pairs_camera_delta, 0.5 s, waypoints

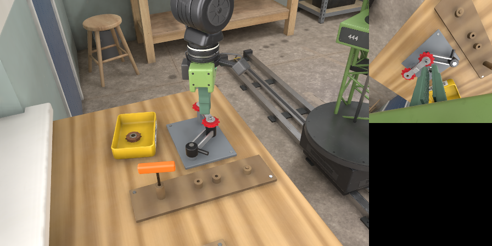R 48 -24 734, 7 80 60, -15 60 -78, 9. Camera 517, -7 -79 -60

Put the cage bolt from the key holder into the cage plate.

position x=-8 y=-38 z=+60 rotation rx=-1.5 ry=-21.3 rz=-16.4 grip=-9
